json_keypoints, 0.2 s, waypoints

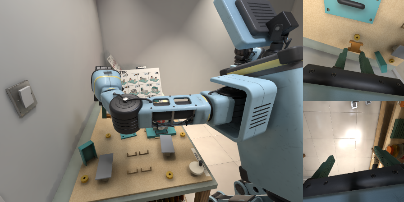R 382 -202 1040, 0 0 -100, 0 100 0, 110. L 454 634 990, 0 15 -99, -99 10 2, 33. Base. Camera -222 646 1359, 83 -34 -43, -39 -92 -3
{"right": {"points": [382.6, -202.7, 1160.5, 382.4, -267.3, 1040.3, 382.4, -137.3, 1040.7]}, "left": {"points": [454.2, 615.4, 1108.4, 427.7, 636.5, 990.2, 480.4, 631.2, 989.3]}, "base": [0.0, 0.0, 0.000]}

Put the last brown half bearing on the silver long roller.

{"right": {"points": [382.5, -202.5, 1160.3, 382.3, -267.1, 1040.1, 382.3, -137.1, 1040.5]}, "left": {"points": [441.8, 566.6, 1136.5, 423.6, 598.5, 1020.5, 460.2, 582.7, 1017.3]}, "base": [0.2, -0.1, 0.000]}
